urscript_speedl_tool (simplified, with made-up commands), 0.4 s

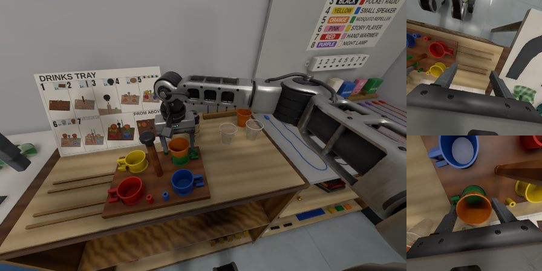R -83 355 349, 0 100 0, -98 0 -19, 78. L -359 201 148, 0 100 0, -98 0 -22, 75. Base. Head -13 41. Camera 444, 0 66 75, 100 0 0

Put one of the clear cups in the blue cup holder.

right: speedl(in_tool([-0.002, -0.011, -0.087, 0.00, 0.00, 0.03]), a=5)
right: rq_move(65)
left: speedl(in_tool([0.000, 0.000, 0.000, 0.00, 0.00, 0.00]), a=5)
left: rq_move(82)
set_base([0.000, 0.000, 0.000])
set_head([0.00, 0.00])
